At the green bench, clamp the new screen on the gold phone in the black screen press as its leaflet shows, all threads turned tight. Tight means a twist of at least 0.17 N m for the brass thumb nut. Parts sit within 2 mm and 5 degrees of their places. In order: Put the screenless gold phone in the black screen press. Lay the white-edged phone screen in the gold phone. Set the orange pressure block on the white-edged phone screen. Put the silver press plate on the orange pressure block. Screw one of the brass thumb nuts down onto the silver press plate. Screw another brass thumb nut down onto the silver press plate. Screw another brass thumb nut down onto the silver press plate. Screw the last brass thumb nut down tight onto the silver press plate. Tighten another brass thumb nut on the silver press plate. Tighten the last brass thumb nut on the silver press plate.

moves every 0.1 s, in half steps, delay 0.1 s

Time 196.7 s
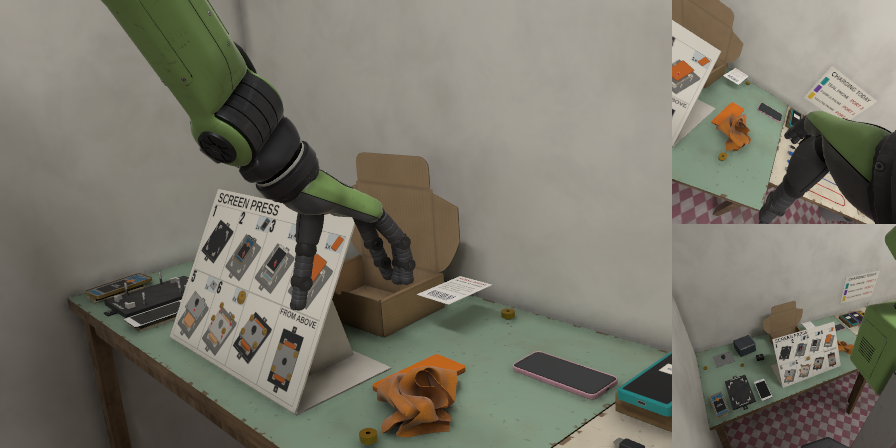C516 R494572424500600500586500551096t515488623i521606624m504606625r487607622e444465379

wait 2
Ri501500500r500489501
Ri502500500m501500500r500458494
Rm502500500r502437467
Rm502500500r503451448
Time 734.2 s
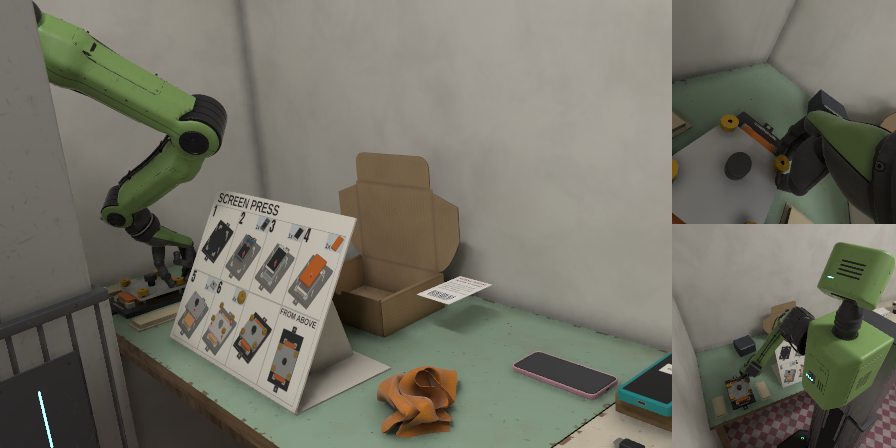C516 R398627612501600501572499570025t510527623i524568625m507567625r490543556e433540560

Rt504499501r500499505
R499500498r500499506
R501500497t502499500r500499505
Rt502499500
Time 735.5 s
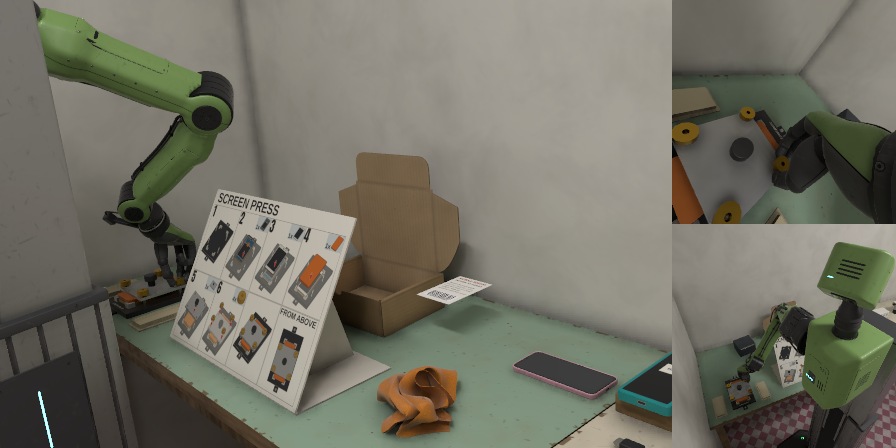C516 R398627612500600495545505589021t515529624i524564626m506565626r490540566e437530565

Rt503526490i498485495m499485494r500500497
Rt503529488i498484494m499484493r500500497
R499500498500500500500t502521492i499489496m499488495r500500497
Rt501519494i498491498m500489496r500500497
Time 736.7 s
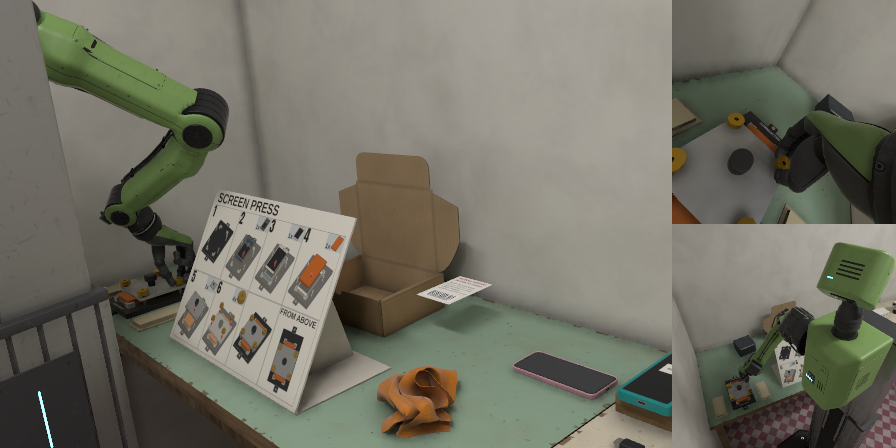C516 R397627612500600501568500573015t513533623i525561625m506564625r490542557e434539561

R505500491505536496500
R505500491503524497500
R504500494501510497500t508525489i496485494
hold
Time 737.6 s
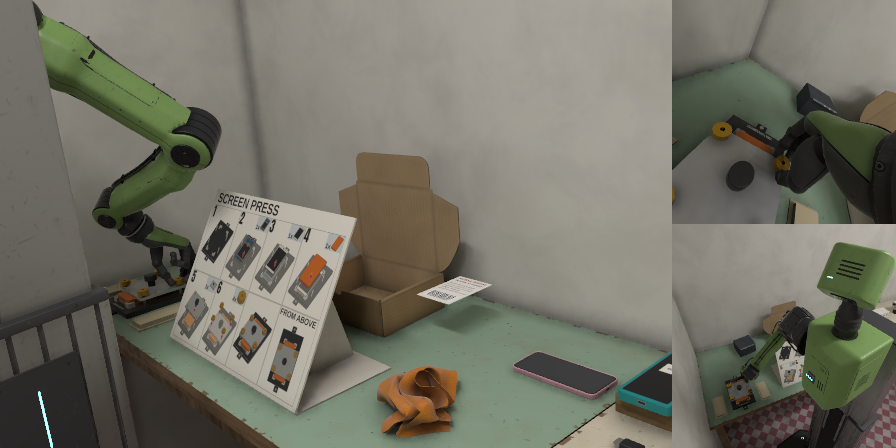C516 R398627612503600504583495556018t511531623i526563625m507565626r490543556e429545559

Rt501497500i499504500m500504500
Rm500502500
hold
Rt501498501m500499500r500499504
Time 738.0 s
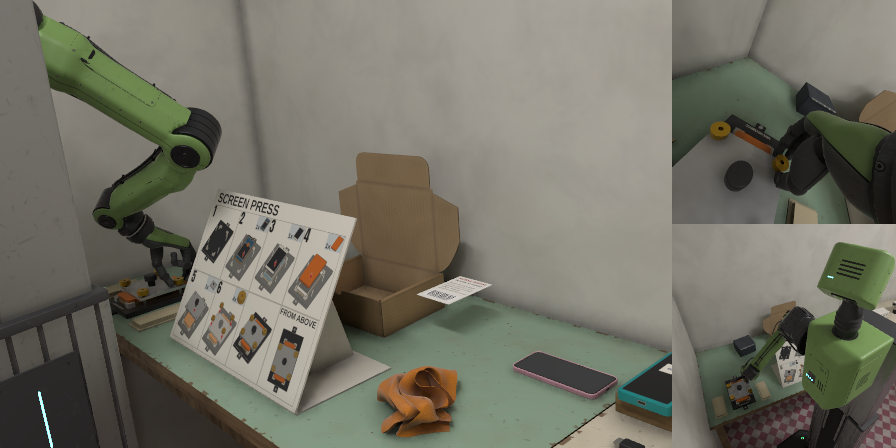C516 R398627612503600504583495556025t512529623i525567625m507569626r490543556e429545558

Rt502498501i499500500r500498506
Rt502498501r500498506
R498500501r500499504
hold
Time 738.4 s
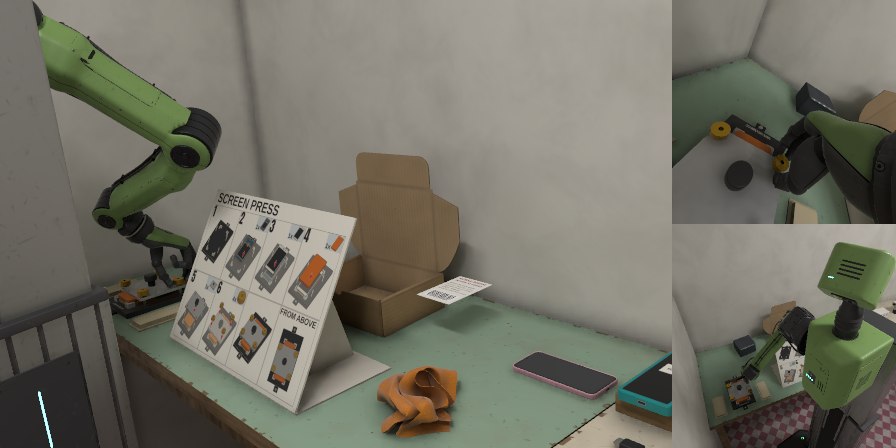C516 R398627612503600504583495556025t514528624i524567625m507568626r490541562e429545558

Rt502498501
hold
Rt502497501
Rt502496500
R500500504496474502500i500501500m500501500
R501500506487430506500t502495500
R502500505479394507500r500500501
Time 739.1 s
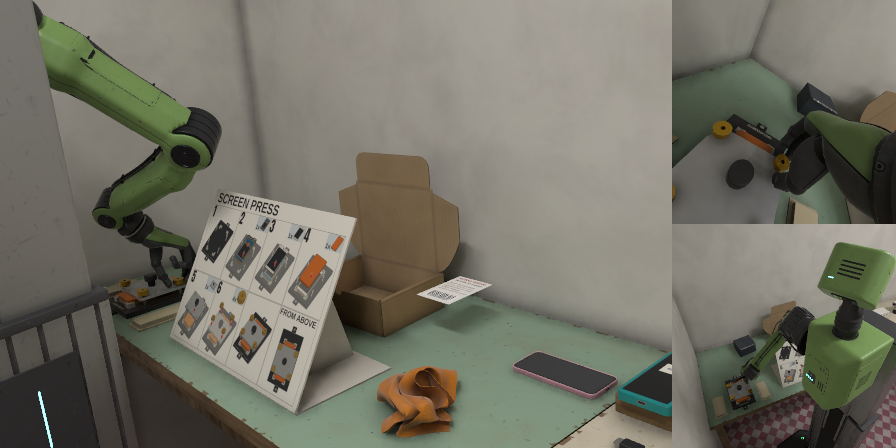C516 R397627612502600503579496561027t515526624i524568625m507568626r490540563e430544559

R502500504476380504500t499501500r500500502
R498500501480404500500t499505500i499495500m500494500r500500503
R496500500489450500500i499499500
Rt500504500m500494499
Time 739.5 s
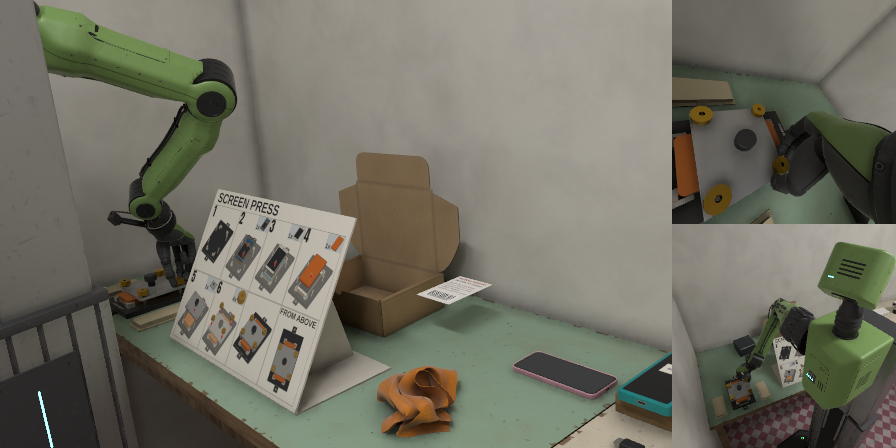C516 R399627613503599490518510598029t515525624i524571626m507567626r490540565e439524570

Rt500499500i501498499m500494499
Rm500495500
Rt500506499i501495499m499498499
Rt502519495i500489498m499493496r500500497
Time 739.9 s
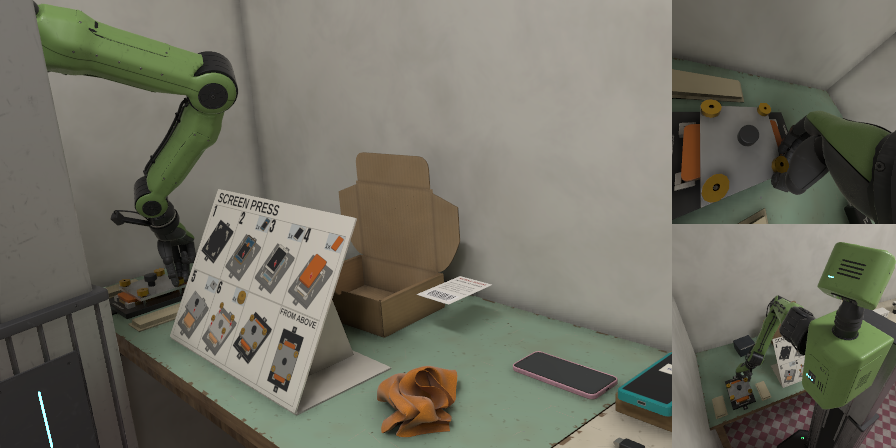C516 R399627613504599488512511599026t515526624i522572626m507561626r490540566e439522571

Rt503529489i500483495m499488493
Rt503531488i499481495m499487494r500500497
Rr500500497
R492500497501506502500i499480494r500500497
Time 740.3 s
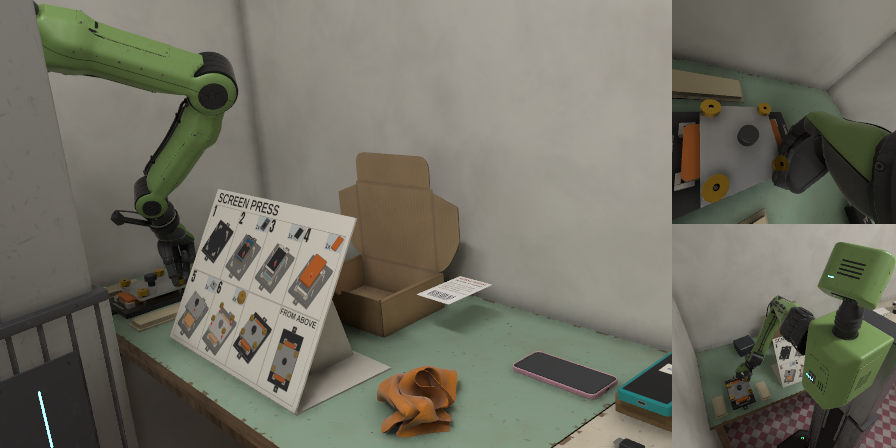C516 R399627613504599489513511599022t516529624i522572626m506559624r490540563e439522571

R494500496503520503500r500500497
R494498496505530502500r500500497
R494498496508536503500
R492500497508536503500i500485496m501488494r500501497
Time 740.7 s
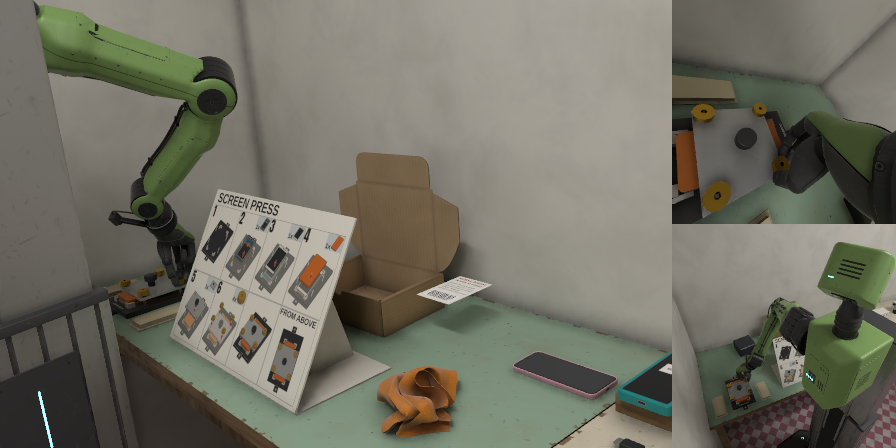C516 R399627612502600490524509597019t514530624i522568625m505559624r490541559e439525569

R492500497507536501500
R491500500507536501500
R490500502507536501500t506527488i499491497m499486493r500501499
R490500502507530501500
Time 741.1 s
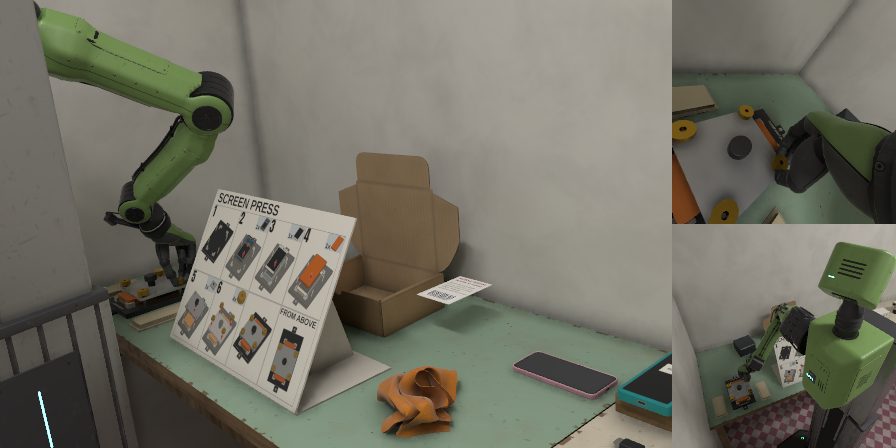C516 R399627612500600496550504586015t511532623i523564624m506560624r490542556e437533563

Rt509527489r500501499
hold
hold
R495498502t509520493i499493498m500489495
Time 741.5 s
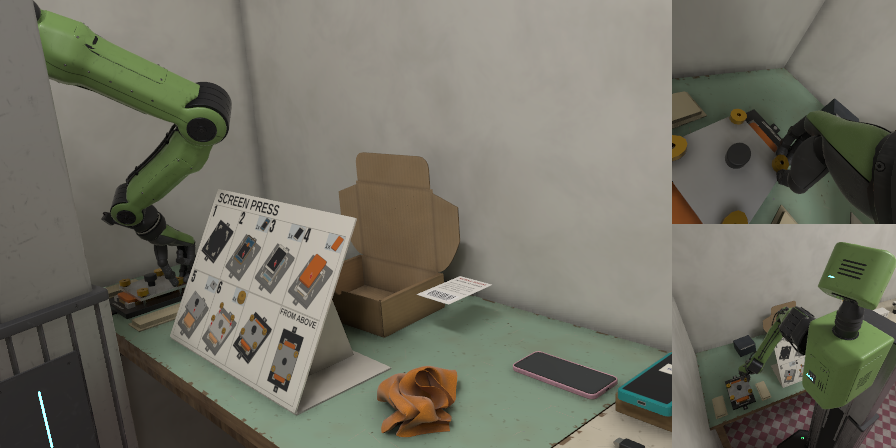C516 R398627612500600498558502581014t510533623i524564624m505560624r490543555e436535562

R496498500t503507498i500498499m500496498
R496500500500502500500t500499500i500501500m500501500
Rt500498500i500502500m500502500
Rt500497500i500503500m500503500
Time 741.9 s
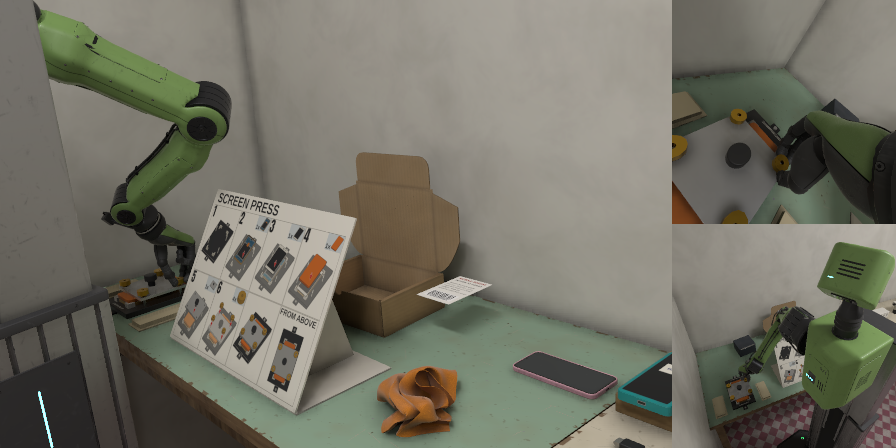C516 R398627612500600498558502581017t509531623i524565624m505562625r490543555e436535562

R498498501
hold
R500500500i500498500
Ri500496500
hold
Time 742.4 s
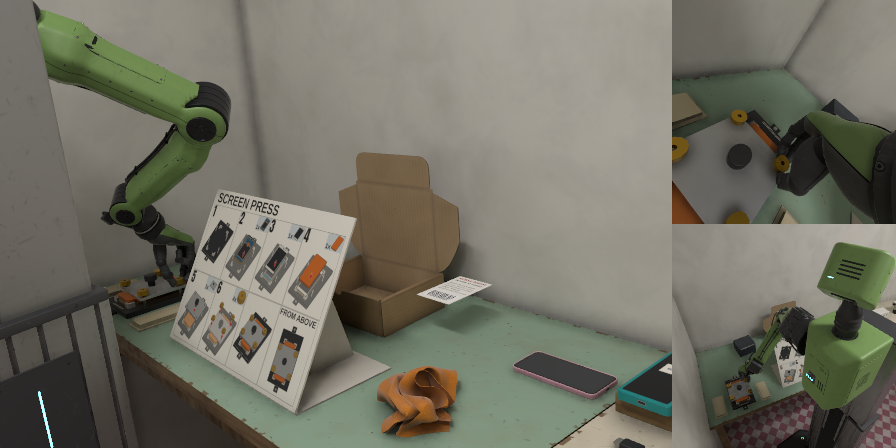C516 R398627612500600498559502581022t510529623i524567624m505565625r490543555e436535562

hold
R501500497i499499500
hold
Ri499498500
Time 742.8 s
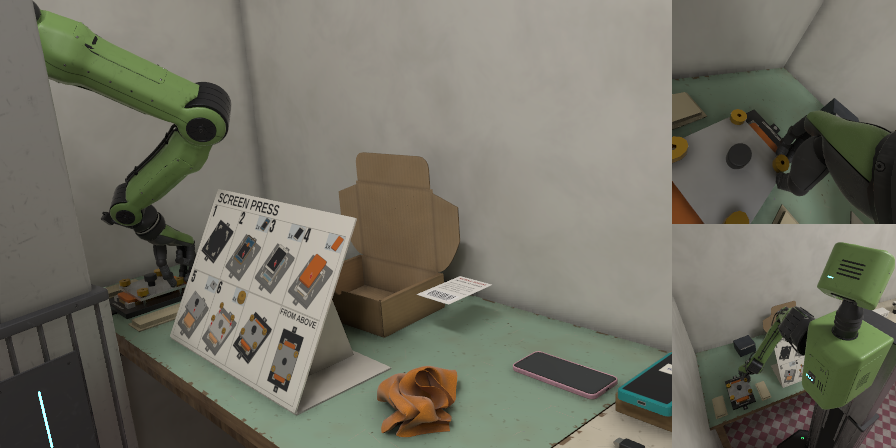C516 R398627612500600498559502581021t510529623i524565625m505564625r490543555e436535562

hold
Ri500497499
R500500500t500499500
R500500500500502500500
R498500501t505502502i500502501m501496501r500497511
Rt506502502
Rt504503501m501498500r500499508
Rt502505499i500498500m500496499
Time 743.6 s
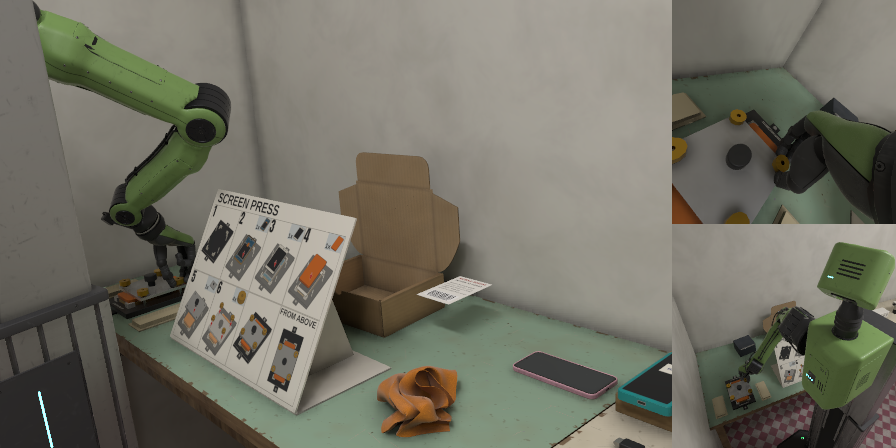C516 R398627612500600498559502580021t514529625i524567625m506563626r490540565e436535562

Rt502517495i499491498m500491496r500501498
Rt503527489i498486496m499485493r500500497
Rt502523491i498490496m500487494r500500497
Rt503524491i498490496r500500497
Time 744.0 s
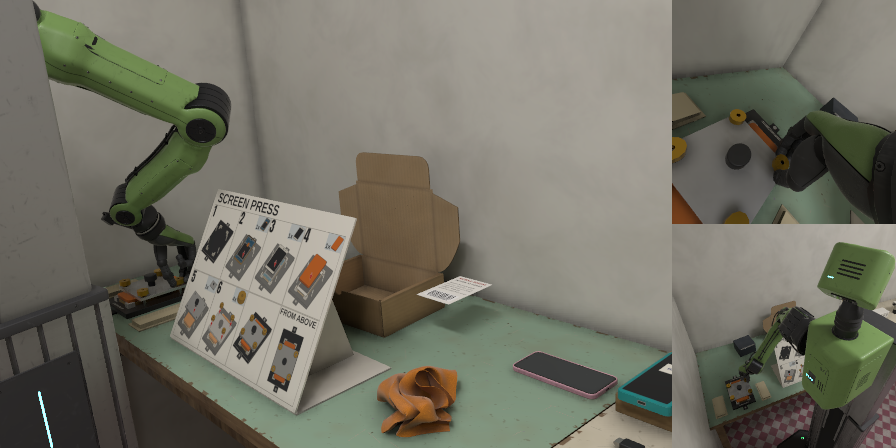C516 R398627612500600498559502580016t513532624i524564625m506562625r490541564e436535562

R497498499502508499500t505526489i498488496m500486493r500500497
R497498499504522498500t506529488i498487496m499485493r500500497
R497498499505532498500r500500497
R497498499507536497500r500501497
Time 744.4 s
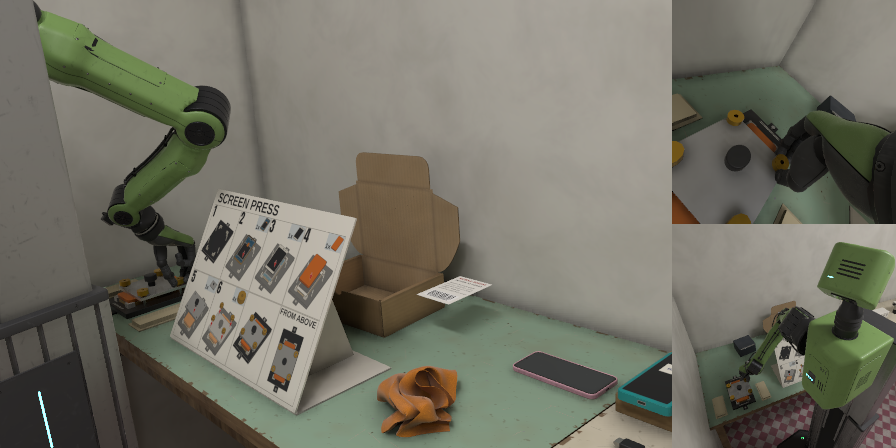C516 R398627612500600499564501576015t512533623i524564625m506561625r490540560e435537561

R497500499507536497500
R497500499507536497500
R497498499507536495500t509528488m499484492r500501499
R497500499507538495500
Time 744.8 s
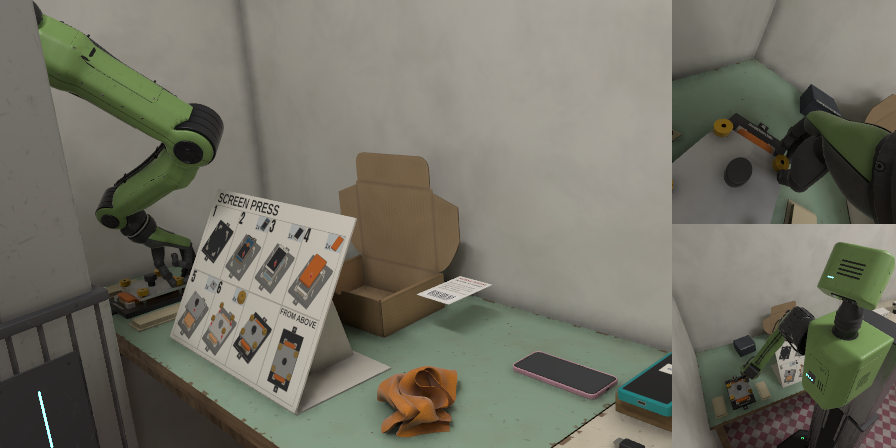C516 R398627612502600504581496558014t509534623i524564625m506561625r490541557e430544558

R497500499505530496500
Rt510526489i498485494m501487493r500501499
R499498503502504499500
hold
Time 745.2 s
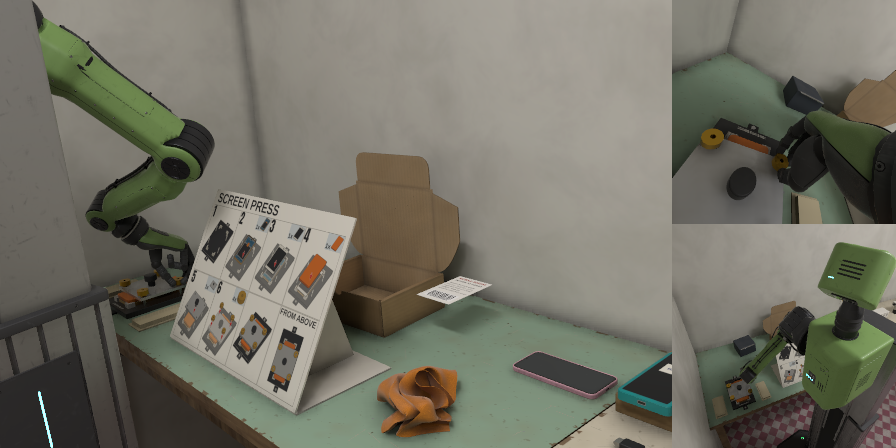C516 R398627611506600506591492541012t510535622i525565625m505559624r490543556e425550558

hold
R499498503t505513496i498492498m500494498
R501498502t499500500i499500500m499500500
Rt500498500i500501500m500501500
Rt500498500i500503500m500502500
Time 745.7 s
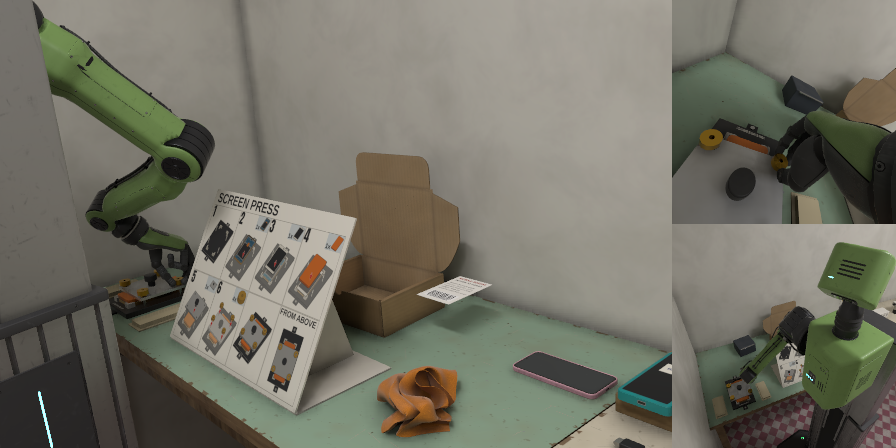C516 R398627611506600506591492540013t510535623i526566625m505559625r490543556e425550558

R500500500t501497500i500503500m500503500
Ri500503500m500503500
Rt501497500i500501500m500503500
Rt500498500i500498500
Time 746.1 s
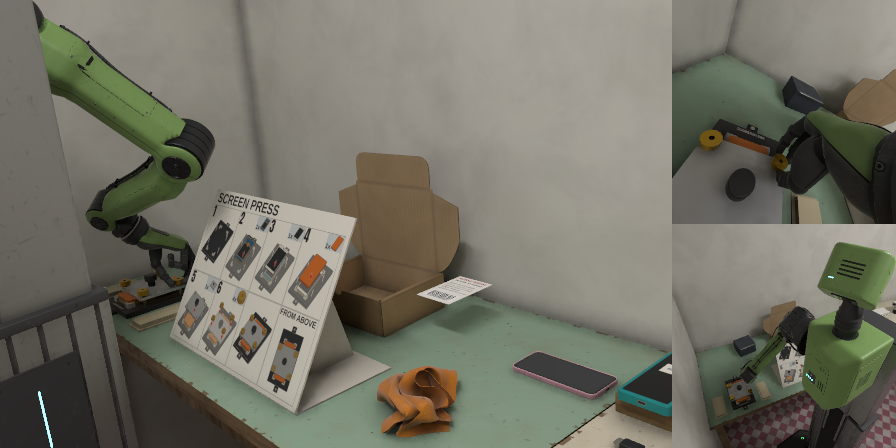C516 R398627611506600507591492541020t510531623i525569625m505563625r490543556e426550558

R501500502498492501500t500498500
R502500505491452504500t500498500
R501500508483410510500
R501500506478384510500t500498501m500501500r500499501
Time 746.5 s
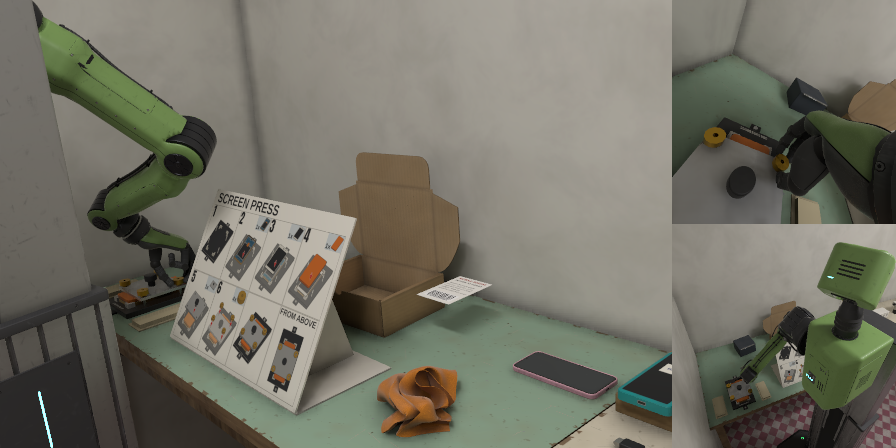C516 R398627612504600505585494552022t510529622i525567625m505565625r490543556e428547558

R497500503476386506500t505500502i498496500m502497501r500497510
R497500499484426503500t505502501i498495500
R496498500495470502500t504504501i499499500m501495500
R495500498t502505499i499494498m500497498
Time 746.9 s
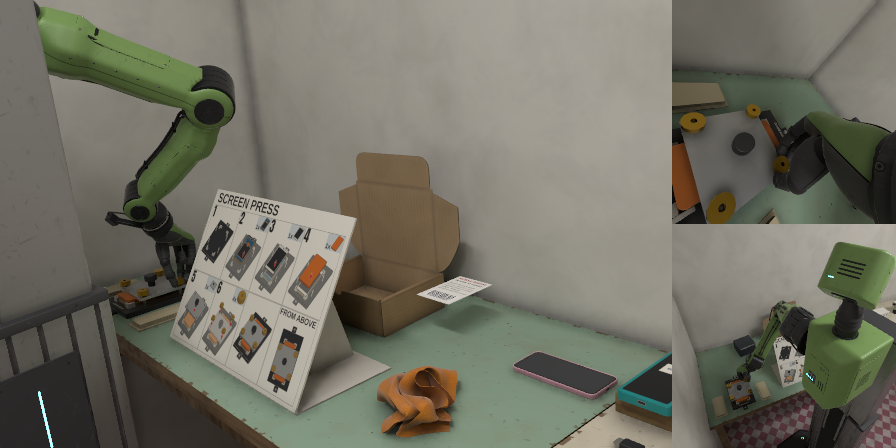C516 R398627612501600492531507595024t514528624i524569626m506563626r490540564e438527567

Rt502517495i499488497m499492496r500501498
Rt504528489i498482494m499487493r500500497
Rt504531487i498479493m499485493r500500497
Rr500500497
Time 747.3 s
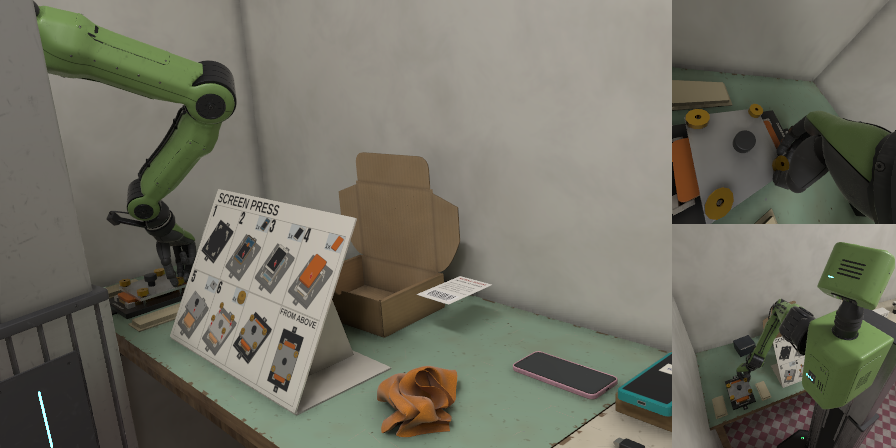C516 R398627612501600491529508595020t514530624i523569626m506561625r490541564e438526568

R493500499501502502500m500488495r500500497
R495500498503514501500r500500497
R494498496505526502500r500501497
R496498495507534501500
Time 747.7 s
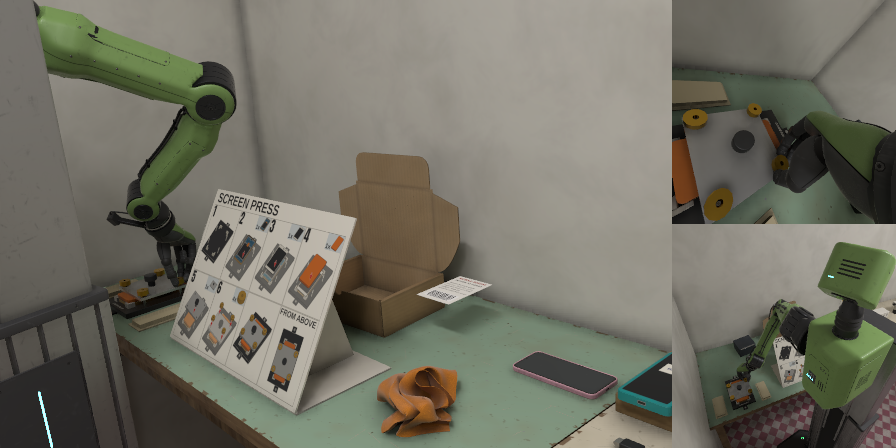C516 R399627612501600492533507594018t514531624i523567626m506559624r490540560e438527567

R497500497507536501500
R497500497506536499500i498483494r500501498
R496500495508536499500i498486495m499488494
R496500495508538499500
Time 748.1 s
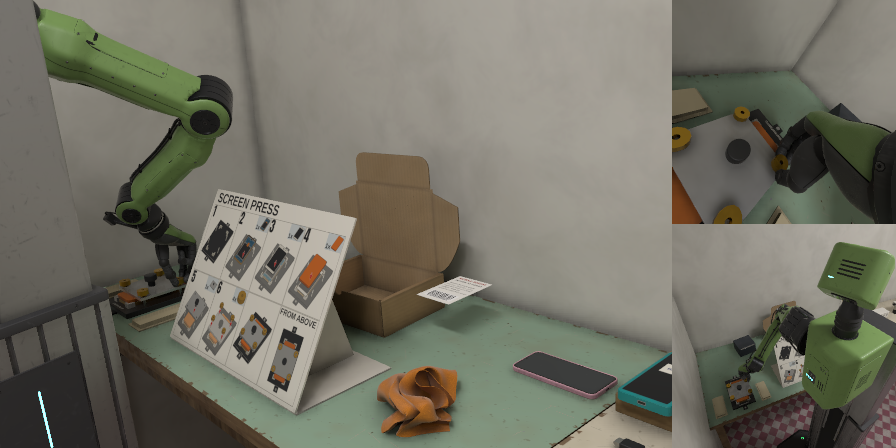C516 R399627612500600497554503584014t511532623i524563625m506560624r490542557e437533563

R498500496508536499500
R498498496505524498500t510526489i496485495r500501499
R497498497502510499500
Rt511525489i496480493m501494498
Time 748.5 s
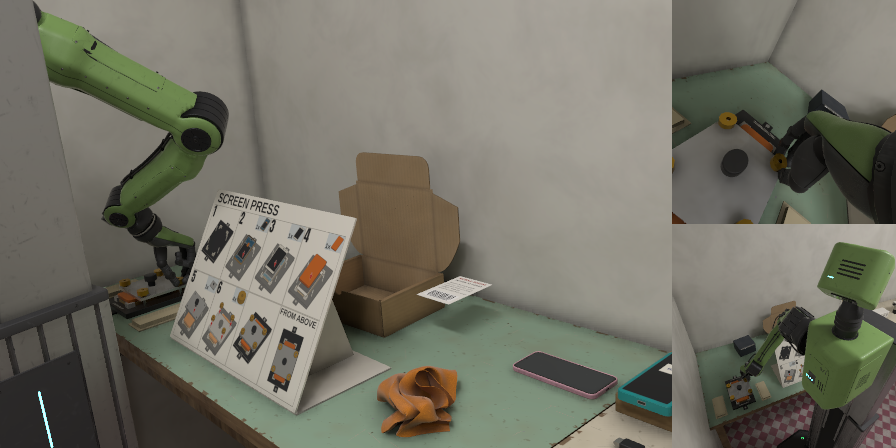C516 R399627611501600501571499570008t509536622i524564625m505554622r490543556e434539560

R495500502i497478492m501497500
Rt512525489
R496500502
R499496498
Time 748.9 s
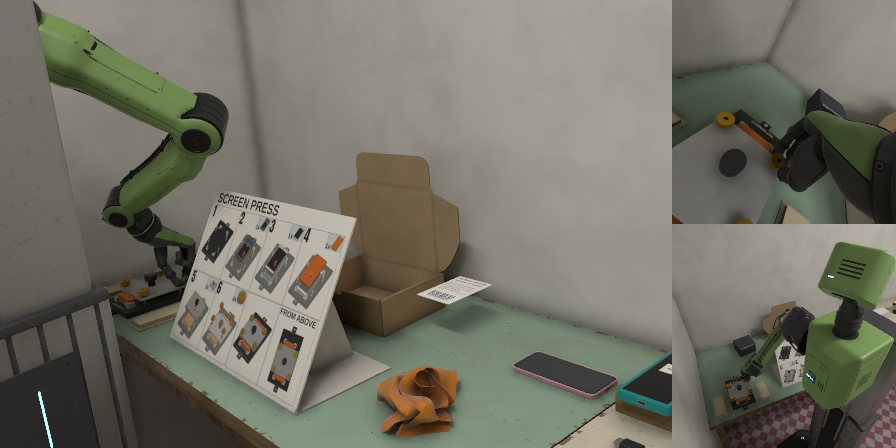C516 R399627611501600501572499570006t511537622i525565625m506551622r490543555e434539559

R499484498502500499500
R497470499504500498500t511525489i495477492m500499500
R496474500t511526489i495476492m499494497
Rt504519491i497486495m499491496
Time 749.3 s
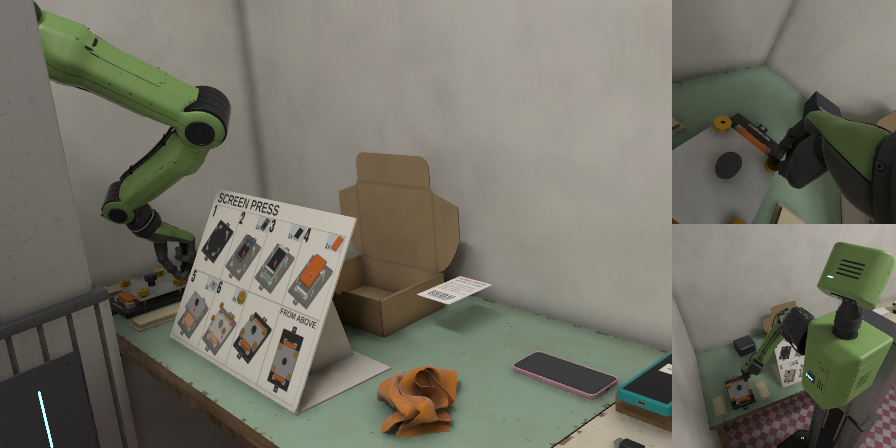C516 R399624610501600503571497570000t517548619i523555623m506552622r490543555e435536561

R499498498500502500500t501515493i498489496m499491496
Rt498489506i501501501m501504504r500497511
Rt498491506i501499501m501503504
Rt498494505i500498501
